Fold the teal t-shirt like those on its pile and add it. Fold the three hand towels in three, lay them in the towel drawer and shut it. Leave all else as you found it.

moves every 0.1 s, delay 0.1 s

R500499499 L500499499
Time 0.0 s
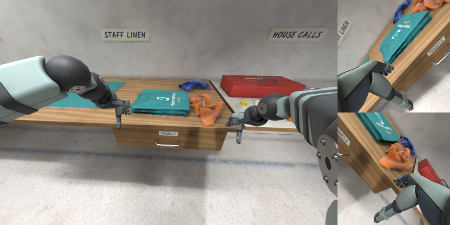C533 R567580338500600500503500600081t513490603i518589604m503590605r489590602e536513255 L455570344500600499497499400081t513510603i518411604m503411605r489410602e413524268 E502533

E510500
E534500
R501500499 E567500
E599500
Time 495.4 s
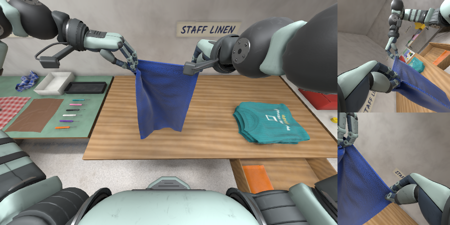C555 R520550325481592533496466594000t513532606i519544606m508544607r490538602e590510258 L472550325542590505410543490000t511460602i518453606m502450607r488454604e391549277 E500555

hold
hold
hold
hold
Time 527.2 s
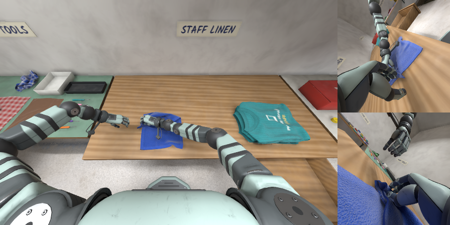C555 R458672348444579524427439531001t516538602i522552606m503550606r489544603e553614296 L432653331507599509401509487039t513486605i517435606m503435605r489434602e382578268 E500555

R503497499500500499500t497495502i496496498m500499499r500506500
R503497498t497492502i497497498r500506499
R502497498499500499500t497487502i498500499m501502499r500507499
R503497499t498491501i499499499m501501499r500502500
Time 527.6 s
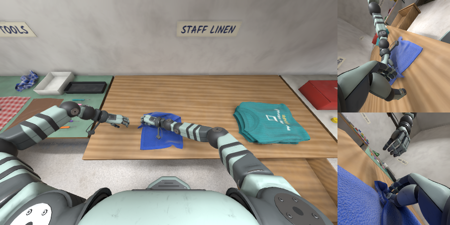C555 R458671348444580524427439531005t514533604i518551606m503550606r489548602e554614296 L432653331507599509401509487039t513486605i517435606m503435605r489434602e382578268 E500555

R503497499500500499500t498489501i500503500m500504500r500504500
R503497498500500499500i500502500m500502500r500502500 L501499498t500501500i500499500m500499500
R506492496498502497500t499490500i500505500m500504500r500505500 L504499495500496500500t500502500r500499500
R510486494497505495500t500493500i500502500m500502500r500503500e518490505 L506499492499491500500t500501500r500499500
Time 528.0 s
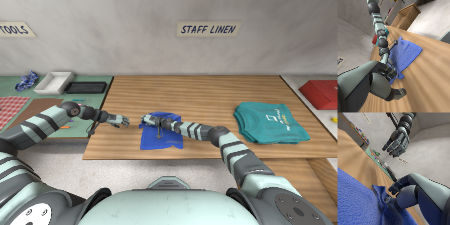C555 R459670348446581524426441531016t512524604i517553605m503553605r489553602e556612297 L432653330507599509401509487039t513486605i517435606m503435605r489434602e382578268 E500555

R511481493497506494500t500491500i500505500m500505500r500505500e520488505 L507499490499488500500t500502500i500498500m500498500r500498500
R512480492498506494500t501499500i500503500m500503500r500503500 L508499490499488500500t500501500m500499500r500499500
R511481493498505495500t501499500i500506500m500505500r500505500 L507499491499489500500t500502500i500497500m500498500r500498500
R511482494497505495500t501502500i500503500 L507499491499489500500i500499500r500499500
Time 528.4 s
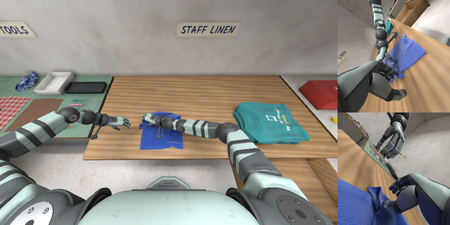C555 R464664346454586524424448540029t512516604i517557605m504558605r489558602e565607299 L434653327506599509404508472043t513488605i517433606m503433605r489432602e380579262 E500555

R511481494497506495500t500498500i500506500m500506500r500506500 L507499491499488500500t500503500i500498500m500498500r500498500
R512483493497506494500t500499500i500502500m500502500r500502500 L507499490499488500500t500502500
R516490488496508495500t500496500i500505500m500504500r500504500 L510501490499487500500t500502500i500498500m500498500r500498500
R520497485495511497500t500499500i500501500m500501500r500501500 L512503491499486500500
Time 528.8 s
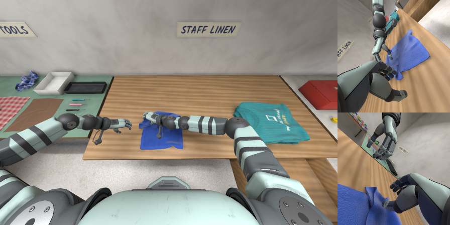C555 R468657343464590524424456548035t512516604i517563605m504563605r489563602e570601301 L437653324504600508411507456047t512490605i517431606m503431605r489431602e378578258 E500555

R523502483494513497500t500496500i500504500m500504500r500504500e516505493 L514504491499485500500
R523502483495513497500t500499500i500501500m500502500r500502500 L514504491499485500500t500501500m500499500
R522503483495512497500t500497500i500503500m500503500r500503500 L514504491499485500500
R522502483495512497500t500499500i500501500m500501500 L514504491499485499500i500499500r500499500
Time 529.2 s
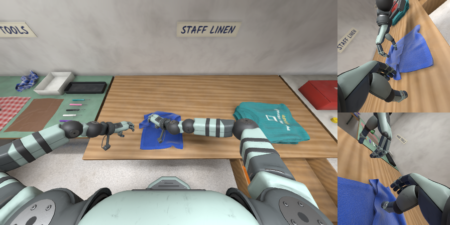C555 R479657336473594522434465566041t512513604i517566605m503566605r489567602e579602299 L443655320502600507424506435049t512492605i517430606m503430605r489429602e377579256 E500555

R523502483495513497500t500498500i500502500m500502500r500502500 L514504491499485499500
R522502483495513497500m500501500 L514504491499485500500t500501500m500499500
R522503483494512497500t500498500i500502500m500502500r500502500e509507492 L514504491499485500500
R523503483494512497500m500501500e509509491 L514504492499485500500i500499500r500499500
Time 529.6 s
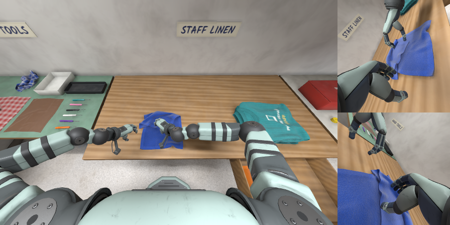C555 R487658330480596520444472578044t512511604i517568605m503568605r489568602e583602297 L448657317502600506438505421050t512492605i517429606m503429605r489429602e378581258 E500555

R523503483495513497500t500498500i500502500m500502500e507510491 L514504492499485500500
R522502484495513497500m500501500e505514489 L513504491499485500500t500501500
R522503484495512497500t501498500i500502500m500502500r500501500e502521485 L513504491498485500500e509513516
R522503484495512497500e497530479 L513504491498486500500m500499500
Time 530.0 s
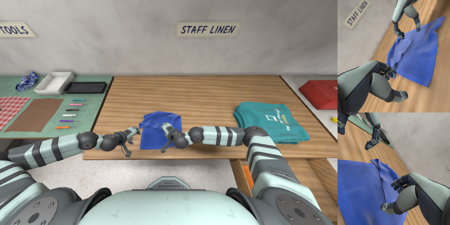C555 R497660323487598515460482590048t512509604i517570605m503570605r489570602e586607292 L453659314501600504458504409052t512493605i518428606m503429605r489428602e380584263 E500555

R519502486495511497500t500498500r500502500e490538475 L512504492499488500500
R514500488496508498500i500501500m500501500e481546467 L511503493499489500500
R513501489497507498500t500499500e471554453 L509503494499490500500t500501500i500499500r500499500
R515502490498508497500t500499500i500501500m500501500r501501500e461556438 L508503494499490500500
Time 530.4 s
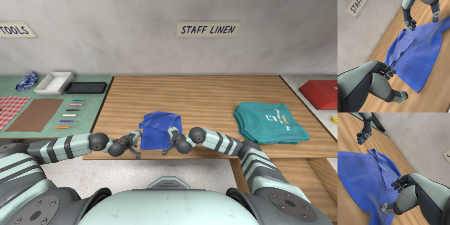C555 R504660317492599509473489596051t513508604i517571605m503571605r489571602e583622281 L458660310500600502476502403053t512493605i518428606m503428605r489428602e385589271 E500555

R518503488497509497500e466544435 L509504492499490500500e528512532
R520504487496509497500t500499500i500501500m500502500r500501500e487524448 L512503493499490499500e539511541
R517503489497508497500t500499500i500501500r500501500e502509467 L517503493498491498500e552490554
R515501491497508497500t500499500m500501500e505504479 L512502495499491499500e565462562
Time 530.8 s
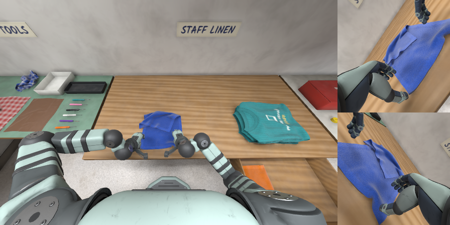C555 R511661312496600505485495599053t513507604i517572605m503572605r490572602e572641257 L462662308501600500490501400054t512494605i518428606m503428605r489427602e397593284 E500555

R513501492497507498500e505502484 L507502496499491501500e576447556
R511501492498506499500e505501488 L500501499500492502500e573450539
Re503501495 L496499500500494502500
R501499497 L496499499500497501500
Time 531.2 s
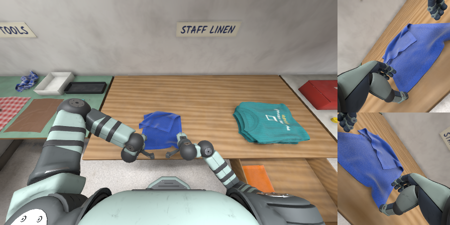C555 R517662308499600500497500600054t512506604i517572605m503573605r490573602e573642248 L465663306501600500502500400054t512494605i518428606m503428605r489427602e428574307 E500555

L498500498
hold
hold
R500506501e511494511 L501506499e503498501
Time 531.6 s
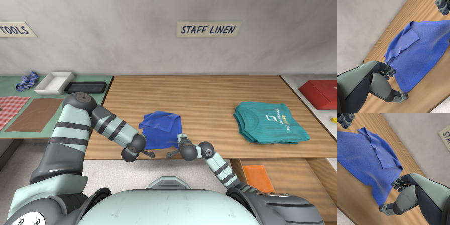C555 R517662308500600501497499600054t512506604i517572605m503573605r490573602e574642248 L464663307500600500504500400054t512494605i518428606m503428605r489427602e429574307 E500555

R499512501e521488522 L500513500e503498501
R499515502e524484527 L499515502
R498515502e522483527 L499515502
R499515502e518482527 L498516501
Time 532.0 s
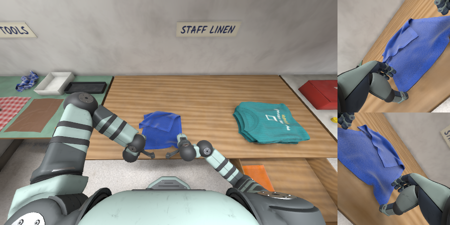C555 R516667309500600501496499600054t512506604i517572605m503573605r490573602e580638255 L464667307500600500504500400054t512494605i518428606m503428605r489427602e428574307 E500555

R499515501e511482526 L499515501
R500511500e507486520 L500510500
R500507500e505490513 L500506499
R500505499e503492509 L501504499
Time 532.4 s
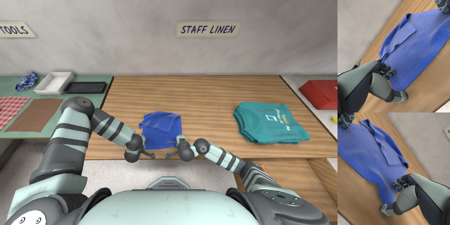C555 R516672310500600501497499600054t512506604i517572605m503573605r490573602e586631266 L464673308500600500504500400054t512494605i518428606m503428605r489427602e425577306 E500555

R500505499e503491510 L501504499
R500505499e502491510 L501504498m500499500
R500505499e501492509 L500504498
R500504499499500500500e500496505 L500504498
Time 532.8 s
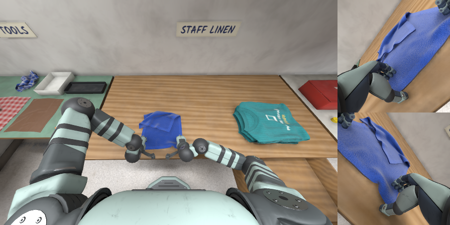C555 R516675310500600501497499600054t512506604i517572605m503573605r490573602e588627271 L464675308500600500504500400054t512494605i517428606m503428605r489427602e425578306 E500555

Re500499501 Lm500499501
Ri500501500m500500501 Li500499500
hold
Lm500498501
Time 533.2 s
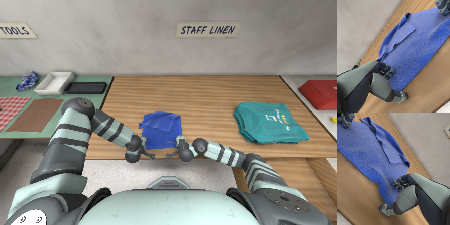C555 R516675311500600501497499600054t512506604i518573605m503573605r490573602e588626273 L463676309501600501504501400054t512494605i517428605m503428605r489427602e425578306 E500555

R500502500
R500501500 Li501499500
R500501499
Ri500501501m500501501 Lm500497501
Li501498500
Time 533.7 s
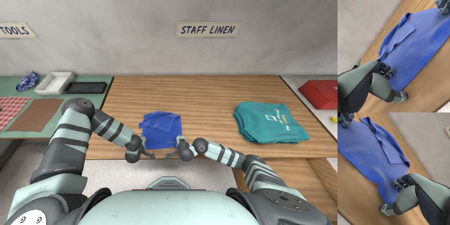C555 R516675311500600501497499600054t512506604i518573605m503573605r490573602e588627272 L463676309500600501504501400053t512494605i518428605m503428605r489427602e425578306 E500555

hold
Rt500502500m500498501r500498500 Lt500499500i500501500m500500501r500502500
Ri500499499m500498500 Lt500497500i500502500r500504500
Lt501491500i500505500m500502500r500506500
Ri500502500m500499500 Lt501500500i500501500m500500501r500501500
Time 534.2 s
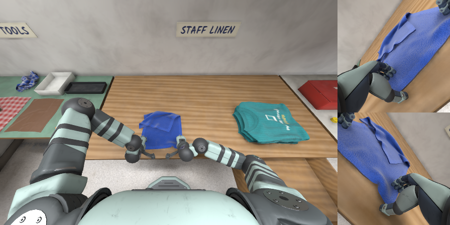C555 R516675310500600501497499600052t513507604i517572606m503572605r490571602e588627271 L463676309500600502504501400051t512492605i518428605m503429605r489430602e425578306 E500555

Rt500506500i500499500m500497500r500496500 Lt500495499i500505500m500502500r500502500
Rt500501500i500498500m500499500r500499500 Lt500489499i500509500m500505500r500505500
Rt500502500i500499500r500498500 Lt501484498i500511500m500506500
Rt501511499i500494500m500496500r500497500 Lt501489498m500506500r500505500
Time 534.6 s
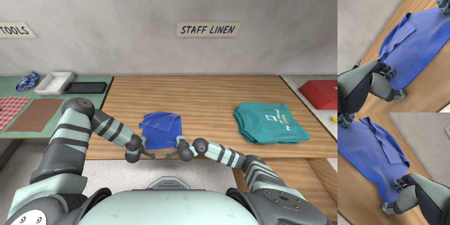C555 R516675310500600501497499600049t513511605i517572605m503572605r490569602e588627271 L463676309501600502504502400043t513486604i518430605m503431605r489433602e425578306 E500555

Rt501518497i500490499m500494499 Lt500496499i500509499m500505500r500505500
Rt501517497i500489499m500493499r500496500 Lt499501500m500504500r500506500
Rt500509498i500492499m500493499r500495500 Lt499503501i500505499
Rt500501500m500495500r500493500 Lt500504501i500502500m500501500r500501500
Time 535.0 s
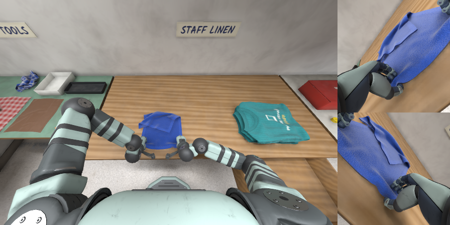C555 R516675310500600501497499600025t514527602i517563605m504566604r490565602e588627271 L463676309501600502504501400027t513477603i518437605m503437604r489440602e425578306 E500555

Rt499497501i500498500m500496501r500494500 Lt500507501i500499501m500498501r500495500
Rt499496502r500495500 Lt500509501i500497501m500496501r500493500
Rt499496502i500500501 Li500497501r500494500
Rt500497501r500498500 Li500497500m500496501
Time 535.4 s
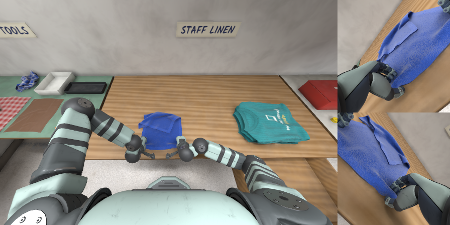C555 R516675310500600501497499600024t513525603i517561605m504562605r490559602e588627271 L463675309501600501504501400034t513483604i518436605m503437604r489437602e425578306 E500555

Lt500499500i500499500m500499501r500501500
Rt500497500r500501500
R500501499t500495500i500502500m500501500r500505500 Lt500496500i500501501r500503500
Rt500493500i500503500m500502500r500507500 Lt500492499i500504500m500501500r500505500
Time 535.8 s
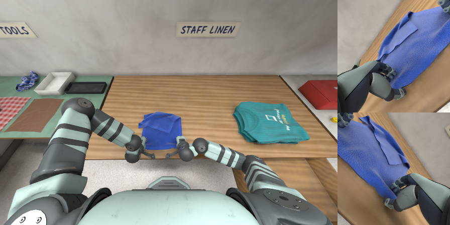C555 R516675310500600501497499600028t513520604i517561605m504561605r490559602e588628271 L463675309501600501504501400036t513485604i518436605m503436605r489436602e425578306 E500555

Rm500503500 Lt500489498i500506499m500502500
Ri500503500m500503501 Lt500492499i500505499r500504500
Rt500501500i500500501m500500501r500499500 Lm500502500
Rt500504500i500499500m500500501r500495500 Lt500496499i500505500m500503500r500503500
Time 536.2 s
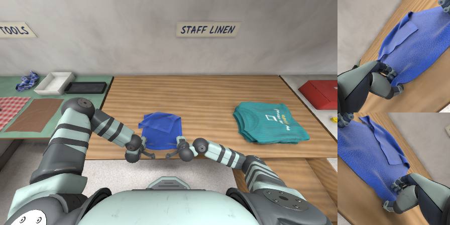C555 R516675310500600500497500600034t513516604i517562605m504563605r490564602e588628271 L463676309501600501504501400025t513475603i518438604m503438604r489441602e425578306 E500555

Rt501510499i500496499m500499500r500494500 Lt500499500
Rt501515497i500492498m500497499 Lt500501500i500503500
Rt501515496i500491498m500496499r500497500 Lt500501501i500504500r500502500
Rt501514496i500491498m500494499r500497500 Lt500496499i500506499m500502500
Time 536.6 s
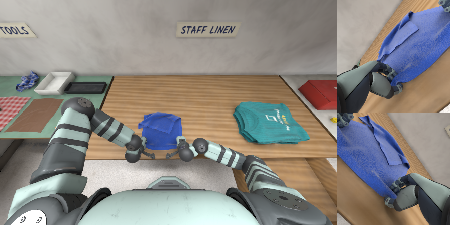C555 R516675310500600500497500600019t514527602i517557604m504561604r490558602e588628271 L464676309501600501504501400022t513475603i518439605m503440604r489443602e425578306 E500555

Rt501512496i500491498m500494499r500497500 Lt501492498i500508499m500503500
Rr500497500 Lt502483494i500513497m500506499r500502500
Rt500505499i500494499m500496500r500497500 Lt502485494m500506499
Ri500494499r500497500 Lt501486494i499512497m500506499r500503500
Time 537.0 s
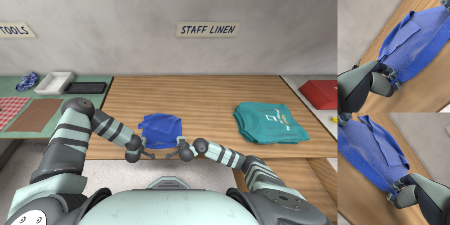C555 R516675310500600500497500600005t515536600i518552603m504555603r490554602e588628270 L463676309501600501504501400007t514465600i518446604m504445603r489445602e425578306 E500555

R499500499m500497500r500497500 Lt501489496
Rt500507498i500492498m500496500r500497500 Lt502487495i499511497m500505499r500502500
Rt500510496i499490497m500495499 L500502497t502485493i500513496m500505499r500503500
Rt501513494i499488496m500494498r500498500 Lt502485493i500514496m500506499
R500500499t501516492i499486495m500494498r500498500 Lt502484492r500503500
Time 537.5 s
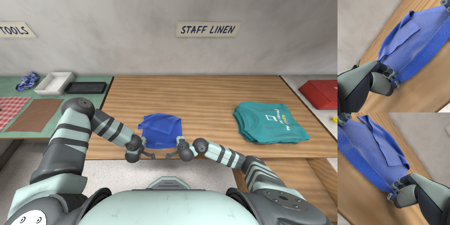C555 R516675310500600500497500600003t515536601i517551604m503552604r490550602e587628270 L463676309501600501504501400004t513464601i517447604m503447603r489449602e425578306 E500555

Rt501517492m500494498 Lt502483492i499515495m500506498
Ri500486495m500494498 Lm500507498r500502500
Rt501517491i500485494r500499500 Lt503482491i500515495
Rt501518491i500484494m501494498r500498500 Li500516495r500502500
Rm501494498 Lt503481491i500516494m501507498
Li499516494r500502500
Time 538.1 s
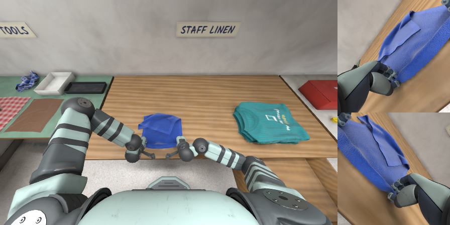C555 R516675310500600500497500600001t515537601i518551605m503550604r490547602e587628270 L464675309501600501504501400003t513464601i517448605m503449604r489452602e425578306 E500555

Ri499484494m500493498 Lm501507497
Rr500499500 Lt503480490i499517494
Rt501519490
Ri499483493 Lt503480490
Rt501520490r500499500 Lm500508497r500502500
Rm500493497
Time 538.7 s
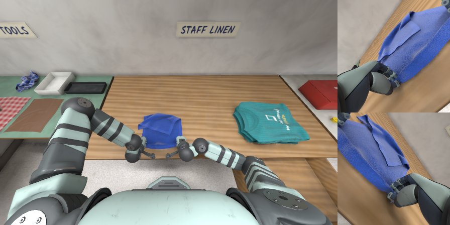C555 R516675310500600500497500600000t516537602i520550605m503549604r490546602e587628270 L464675309501600501504501400003t513464602i516448605m504449604r489453602e425578306 E500555

hold
R500499499r500499500 L499502497t503479489
R500493500501500500500t500520489 L499496498500500501500i501517493
R500487501502500500500 L498489499501500501500
R500483501503500500500 L499484500502500500500
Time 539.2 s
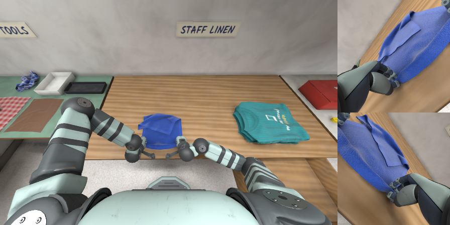C555 R516673310500600501497499600000t517537602i522549605m503548604r490545602e587630267 L463674309500600501504501400002t513464602i517449605m503450605r489454603e425578306 E500555

R501482501503500500500 L499482501503500500500i499517493
R501482501503500500500 L500482501503500500500
R501482502503500500500 L500482502503500500500e512488504
R500478507504500500500e497504494 L500478506504500500500e521476506
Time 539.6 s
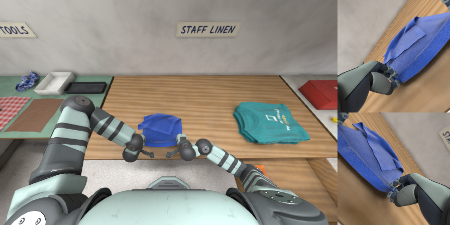C555 R517667311499600504497496600000t517537602i522549605m503548604r490544602e585633262 L463668310500600504504504400002t514464602i519449605m504450605r489454603e426576306 E500555

R500473511506500500500e500499502 L500474511505500501500e528466506
R500471513507500500500e502496508 L500472513506500501500e530462503
R500470514507500500500e503494512 L500471513507500500500e530462499
R500470514507500500500e504492513 L499470513507500500500e529461496
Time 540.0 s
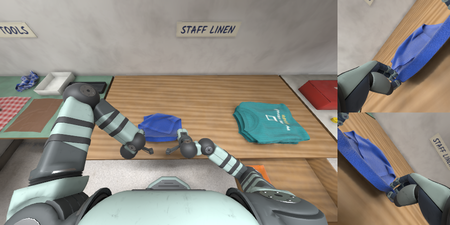C555 R517656316499599512497488599000t517538602i522550605m503548604r490544602e584634261 L463657314500599511503511401002t514464602i519449605m504450605r489454603e437563308 E500555

R499471513507500500500e504490515 L499470513507500501500e526462492
R499471513507500500500e504489517 L499471512507500501500e523463489
R499470513507500500500e504488518 L499471512507499500500e514467488
R499470513507500501500e502489517 L500471513506499500500i498518493e501472488
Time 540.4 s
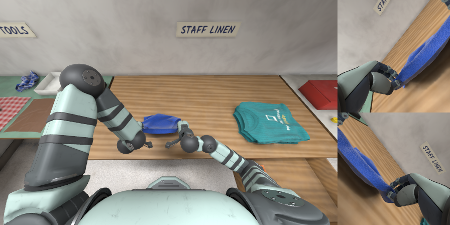C555 R516643322499598522497478598000t517538602i522550605m503548604r490544602e586630268 L462645321499598522503522402002t514464602i519448605m504449605r489454603e448546305 E500555

R499471514507500500500e499491514 L499471513506500501500
R499471514507500500500t500520490e499490515 L499472512507500501500
R499471513507500500500e499490515 L499472513507500500500m500509496r500501500
R500473514506500500500m501494497e496493513 L500472514506500500500
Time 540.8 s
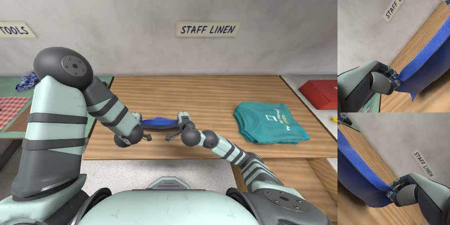C555 R516631329499595531497469595000t517538601i522550605m503548604r490544602e586626274 L462632327498595531504531405002t514464602i519449606m504449605r489454603e448535300 E500555

R499474516504500500500i495483493r500499500e495493513 L499473516505500500500t502479489
R498475516504500500500m501493497e494492514 L499475516504500500500
R499475517504500500500i496482493e495491514 L499475516504501500500
R499475517505500500500 L499475516504501500500
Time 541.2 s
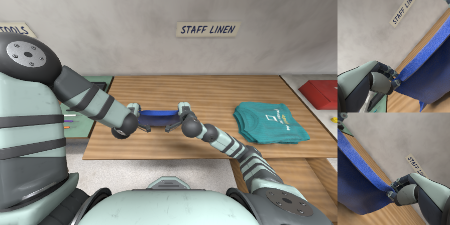C555 R516618337499592539497461592000t515539602i519551606m503547604r490544602e583622282 L462619336498592538504538408002t515463602i519448606m503450605r489455603e434526292 E500555

R499475516505500501500t501520489i497481492e493492512 L500475516504500500500
R500475516504500501500e492492512 L500475516504500500500
R501475516504500500500r500499500 L500475516504500500500
R500475516504500500500 L500475516505500500500
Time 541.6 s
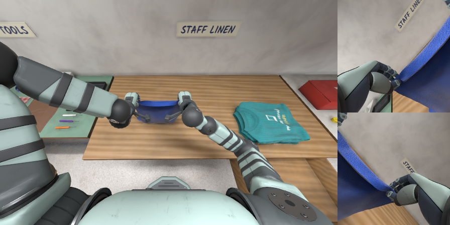C555 R516609344498590543497457590000t517538602i522550606m504548605r490543602e581619286 L461610343498590543503543410002t515463602i519448606m503450605r489455603e427523287 E500555

R499475517505500500500 L500474516505500500500
R499475517505500500500e491490512 L499474516504500500500
R500474516504500500500e491490512 L499475516504500500500
R500474516504500500500 L500475516504500500500
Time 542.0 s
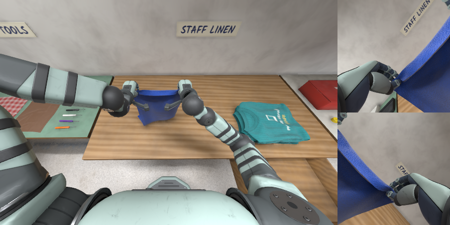C555 R515597353498587550497450587000t517538602i522549606m504548605r490543602e575615292 L461598351498587549503549413001t515463602i519448606m503450605r489455603e421520281 E500555

R500475516504500500500 L500475516504500500500
R500476516504500500500 L500475516504500500500i497519492
R500476516505500500500 L500476515504500500500
R500477515505500500500 L500476515505500500500
